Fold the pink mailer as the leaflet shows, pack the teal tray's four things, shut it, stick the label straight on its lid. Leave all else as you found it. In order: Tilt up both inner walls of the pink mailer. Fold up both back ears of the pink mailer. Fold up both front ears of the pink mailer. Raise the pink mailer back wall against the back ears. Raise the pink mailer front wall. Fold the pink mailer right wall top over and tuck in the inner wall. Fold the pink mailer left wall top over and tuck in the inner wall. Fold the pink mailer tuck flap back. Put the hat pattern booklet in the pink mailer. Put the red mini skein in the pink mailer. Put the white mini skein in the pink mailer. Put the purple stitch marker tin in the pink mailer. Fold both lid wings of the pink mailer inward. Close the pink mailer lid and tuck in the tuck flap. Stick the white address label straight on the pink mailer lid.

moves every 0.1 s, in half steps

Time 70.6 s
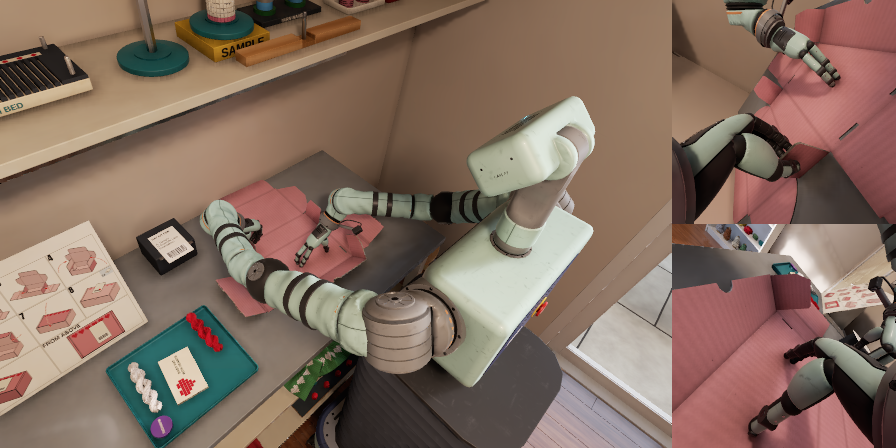C547 R511752447498600499422497438081t513490603i518589604m503592605e599697456 L464739447492599507433500426008t513471605i518449605m503451606e486675370

Rm499499502 Lt500495500i500505500m500506500
Lt500494500i500505500m500505500
Rm499498502 L500498497501500501500t500499499i500505500m500501499
Rt499500499 L506494491507500510500i500505500
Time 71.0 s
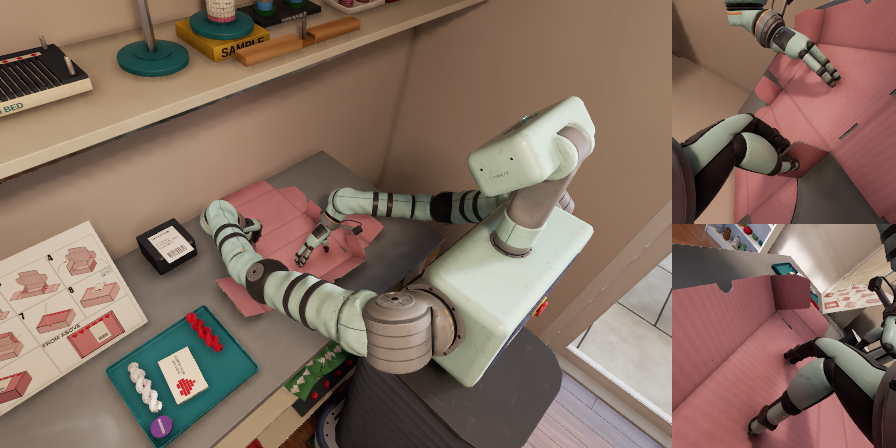C547 R511752447497600499422497438081t513490603i518589604m503592605e599697456 L464739447492599508433500426002t513468606i518453605m503455607e486676369

Rm499497502 L514492486514500517500t501492498i500502499m501505498
L521492478524500526500t502484495i499506497m501507497
L525494474533500535500t503478492i499509495m500509497
Rt498503501m498496502 L529498470539500540500t504478491i499510495m500510496
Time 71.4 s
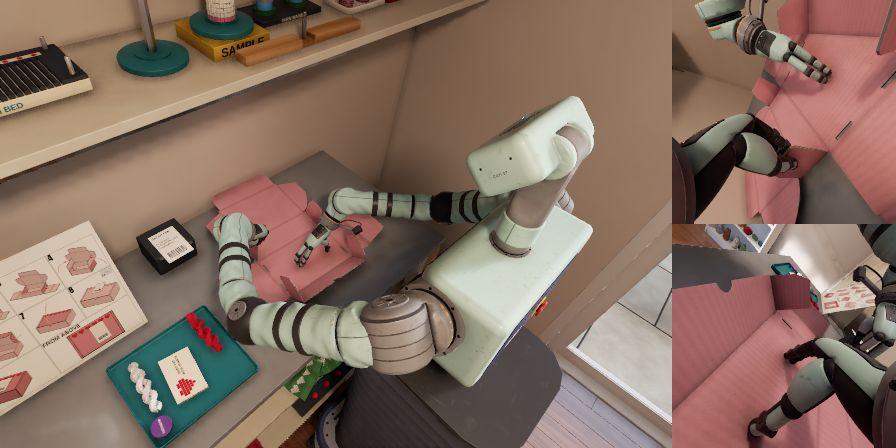C547 R510752447497600499422497438081t513488602i518589604m504592605e599698456 L467737443472593524433499426000t511466605i518456605m504455606e479683348

Rt499505502 L532502470540502542500m500510495
Rt499506502 L535504470537502539500
Rm498495502 L531506471530500532500
Rt499507502 L525508474520500519500
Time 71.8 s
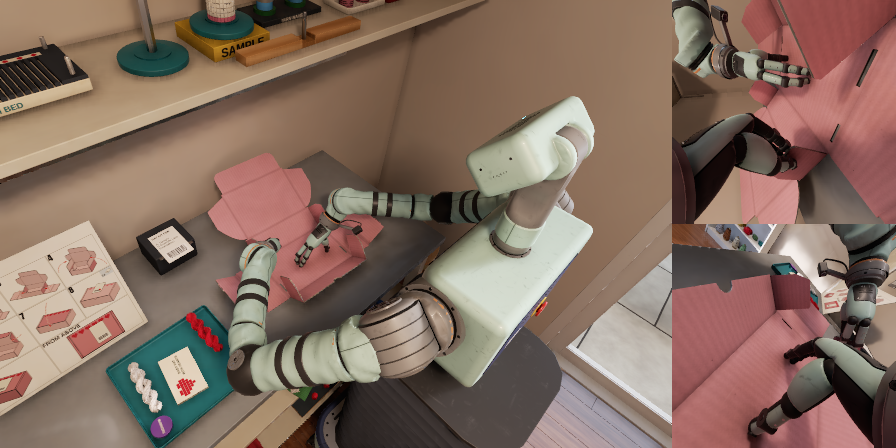C547 R511752447497600499422497438081t513489603i518589604m504592605e599697456 L472738438448571547433500426000t511466605i518456604m502455606e483693330

Rt499507502m498494502 L522510477
Rt499508502 L521512478496500496500
L518514481486500486500
Rm498493502 L515518484477500478500
